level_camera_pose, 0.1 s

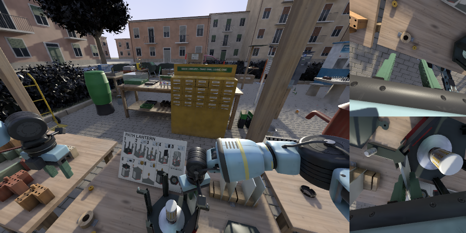R 76 528 283, 0 100 1, -95 0 -30, 10. L -415 383 279, 0 100 1, 100 0 -8, 50. Base. Camera 1433, 0 47 88, 100 0 0
R519632321500600501405500470010 L396596320500600501600500492050 B500500500

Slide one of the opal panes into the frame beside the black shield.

R519632321500600501405501470022
